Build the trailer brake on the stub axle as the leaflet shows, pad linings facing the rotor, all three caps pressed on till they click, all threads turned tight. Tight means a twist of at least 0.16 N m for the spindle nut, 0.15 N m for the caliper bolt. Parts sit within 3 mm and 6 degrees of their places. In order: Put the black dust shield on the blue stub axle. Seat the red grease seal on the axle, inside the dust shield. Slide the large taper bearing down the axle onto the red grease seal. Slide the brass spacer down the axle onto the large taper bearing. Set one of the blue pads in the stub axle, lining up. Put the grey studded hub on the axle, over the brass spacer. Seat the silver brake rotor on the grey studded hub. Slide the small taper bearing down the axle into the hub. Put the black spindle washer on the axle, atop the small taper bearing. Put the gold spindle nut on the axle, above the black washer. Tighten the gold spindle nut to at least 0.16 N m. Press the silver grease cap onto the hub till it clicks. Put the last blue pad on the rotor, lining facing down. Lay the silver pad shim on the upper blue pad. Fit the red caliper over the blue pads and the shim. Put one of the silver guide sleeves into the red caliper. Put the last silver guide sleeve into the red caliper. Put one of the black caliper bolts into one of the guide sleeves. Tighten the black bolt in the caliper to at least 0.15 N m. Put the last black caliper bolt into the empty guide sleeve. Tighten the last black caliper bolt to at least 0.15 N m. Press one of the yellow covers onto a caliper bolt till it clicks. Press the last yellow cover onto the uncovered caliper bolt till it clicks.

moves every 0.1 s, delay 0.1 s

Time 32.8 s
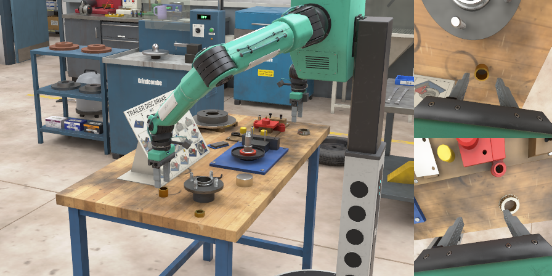C518 R604686886500600500543500590082e659572933 L460696717500600500456500410054e503582660

R525523530
R514523518
R506519506
R501511500
hold
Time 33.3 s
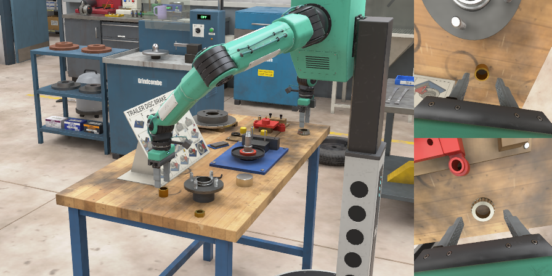C518 R615697899500600500543500590082e664570931 L460696717500600500456500410054e503582660

hold
R501499499
hold
hold
hold
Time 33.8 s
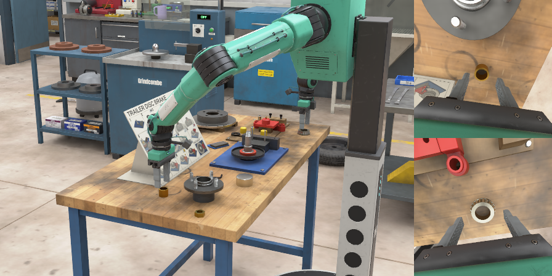C518 R615698899500600500544500590082e663571931 L460696717500600500456500410054e503582660

R500500499
hold
hold
hold
R501508500
R501518500
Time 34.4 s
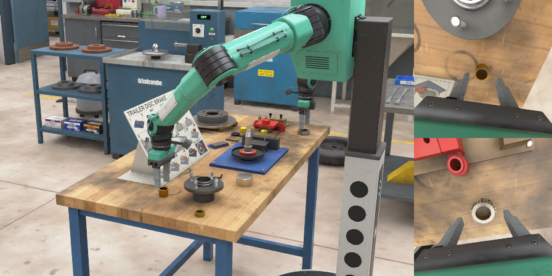C518 R614698899500600500544500590082e663571931 L460696717500600500456500410054e503582660

R500521500
R500518500
R500510499
hold
hold
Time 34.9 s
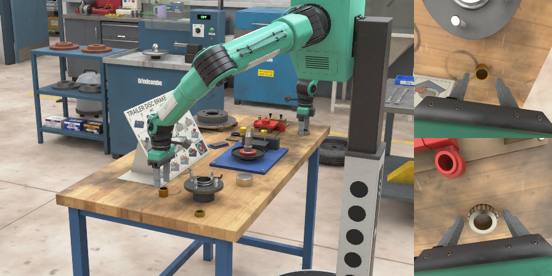C518 R614706899500600501543499590082e657577933 L460696717500600500456500410054e503582660

R502499500500500500460
R501499500500500500460
R501500500500500500460
R500500499500500501490
R500500499500500500490
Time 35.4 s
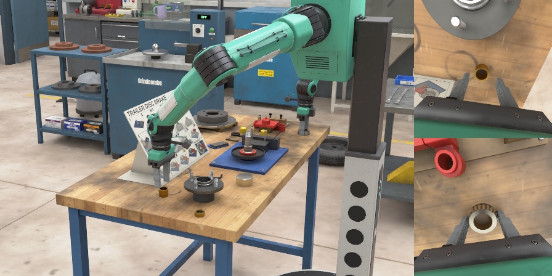C518 R614706899500600501543499590059e657577933 L460696717500600500456500410054e503582660

R501500499500500500490
hold
R501500500
hold
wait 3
R499490498
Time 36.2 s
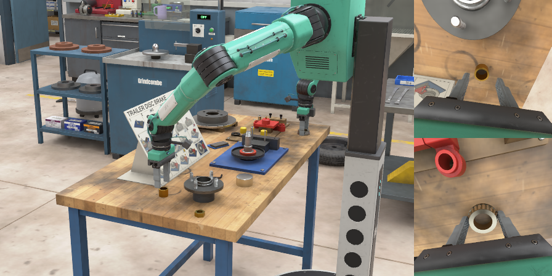C518 R614706899500600501543499590059e657577933 L460696717500600500456500410054e503582660

R496480494
R488474482
R479473470
R472475462
R470478460
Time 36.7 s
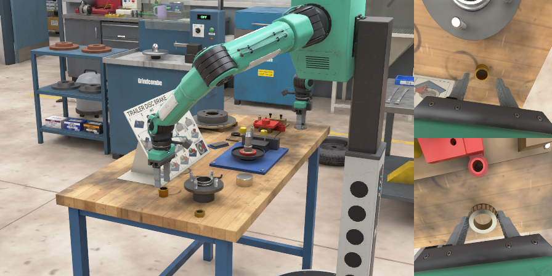C518 R607696891500600501543499590059e658575933 L460695717500600500456500410054e503582660

R469481459
R469483458e458522503
R469484458e452523501
R469484458
R469484458
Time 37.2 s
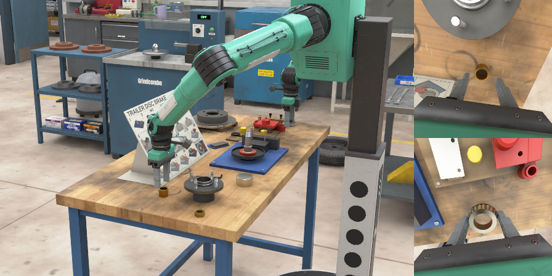C518 R590687869500600501544499590059e640585935 L460696717500600500456500410054e503582660

R469484458
R470484458e444522488
R470484458e441520483
R468484458e441518480
R469484458e443517476
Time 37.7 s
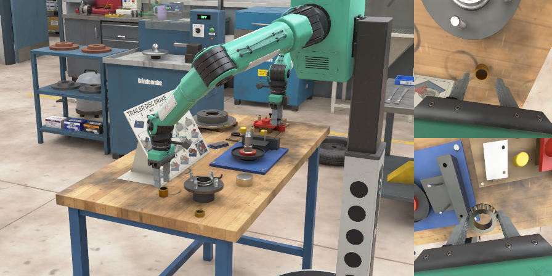C518 R573679847500600501544499590059e611598930 L460696717500600500456500410054e503582659

R469484459e447515473
R469484458e448513470
R469485458e449510467
R469486458e452508465
R469487458e455506463
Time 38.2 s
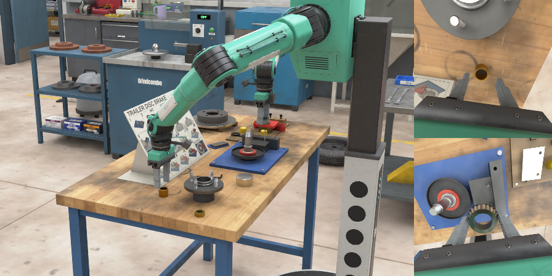C518 R555671826500600501544499590059e583605915 L460696717500600500456500410054e503582659

R470489459e459504462
R474495465
R479502472
R489510484
R497514495
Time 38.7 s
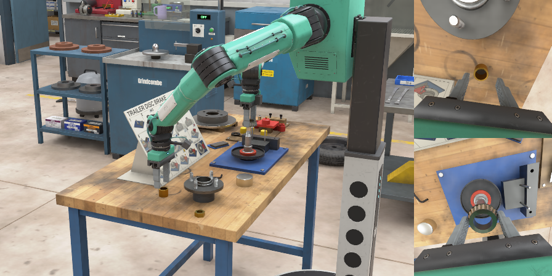C518 R541669807500600501544499590059e564609897 L460696717500600500456500410054e503582659

R502510501
hold
R501499501500499500500
hold
hold
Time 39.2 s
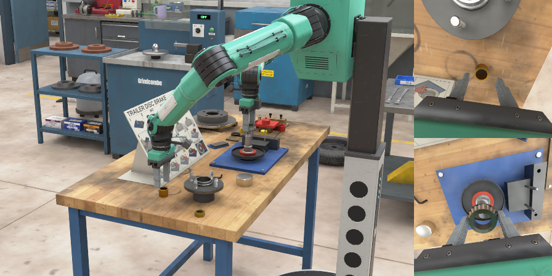C518 R540673807500600501543499590059e564611896 L460696717500600500456500410054e503582659

hold
R502498501
R503498501
R503498502
hold
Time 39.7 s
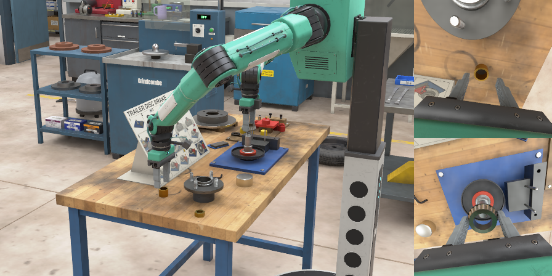C518 R541673807500600501543499590059e564611896 L460696717500600500456500410054e503582659

R502498501
hold
hold
R501507500
R501516500
R501524500
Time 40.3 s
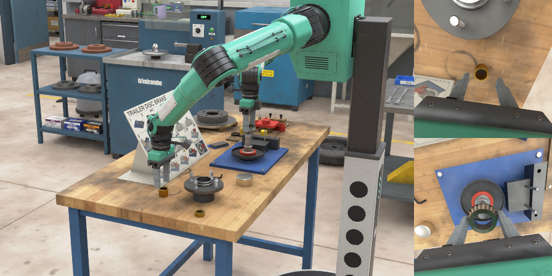C518 R541675807500600501543499590059e564611896 L460696717500600500456500410054e503582659

R501526499e503509495
R501523500
R500517500
R501509500
hold
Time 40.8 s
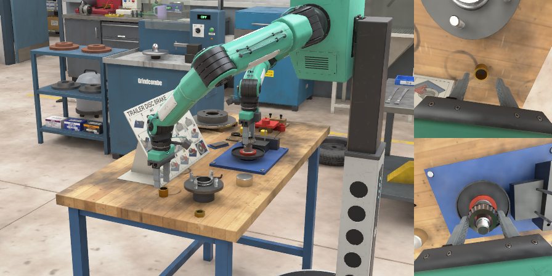C518 R541687807500600501543499590059e566616894 L460696717500600500456500410054e503582659

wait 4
R501499500
hold
hold
hold
R501503501500496500500
R502507502500491500500
R502509502500488500500
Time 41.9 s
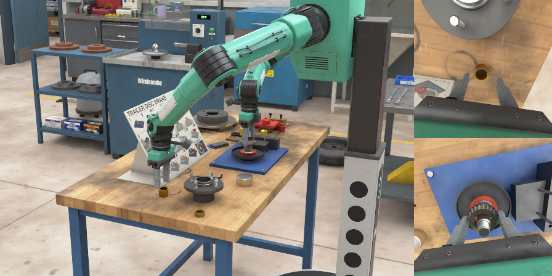C518 R540688807500600501541499591059e566617894 L460696717500600500456500410054e503582659

R502509501500486500500
R501508501500484501500
R501507501500483501500e493493499
R502507500500482500500e492492498
R502507500500482500500e493494497
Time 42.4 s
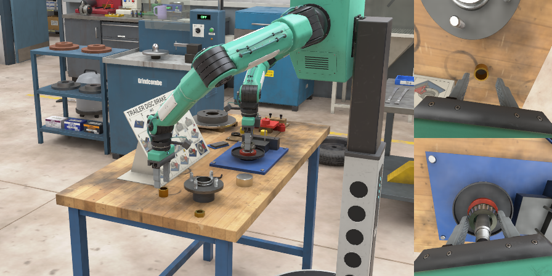C518 R540692807499600501516499599059e564615893 L460696717500600500456500410054e503582659

R501508500500485500500e495497497
R501509501500489500500e497499498
Re499500498
R502503500500498500500
hold
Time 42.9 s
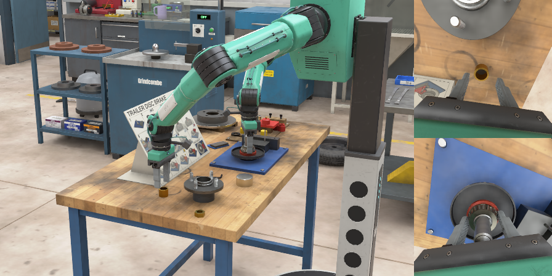C518 R540696807500600501493499600059e562613892 L460696717500600500456500410054e503582659

hold
R502503500500500500511
hold
hold
R501500501
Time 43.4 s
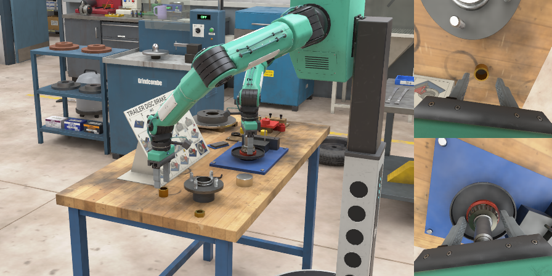C518 R541697807500600501492499600070e562613892 L460696717500600500456500410054e503582659

R501494501 L503503501
R502486501 L505513503500499500500
R501478501 L505519503
R501475501 L502520501
R501473501e494486505 L501515501500500500460
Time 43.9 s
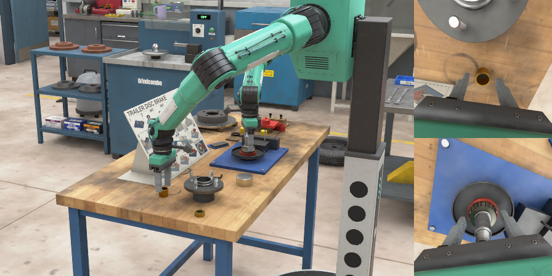C518 R541692807500600501492499600070e562612893 L461701718500600500457500410054e502584661

R502474500e493485504 L501507500500500500460
R501473500 L502500501500500501460
R501473500 L502498500500500501468
R498475503
R491478507
